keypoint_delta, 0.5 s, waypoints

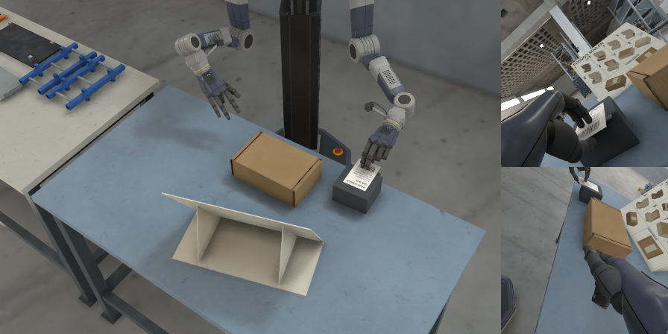R -196 1330 1544, 8 99 15, 57 7 -82, 0, tips 56 103 74, 26 141 100, 6 36 72, -17 145 98, -39 121 88. L 279 1352 1225, -36 76 -54, 42 64 64, 22, tips 15 -29 125, 24 -65 125, 6 -66 125, -10 -40 66, -22 -39 59. Base. Camera 2284, -5 74 67, 100 7 0

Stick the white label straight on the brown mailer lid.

R500500500t500500500i500503496m500500500r500500500l500501499 L499493499501502502498497497t500500500i500500500m500499500r500500499l500500500 B500500500
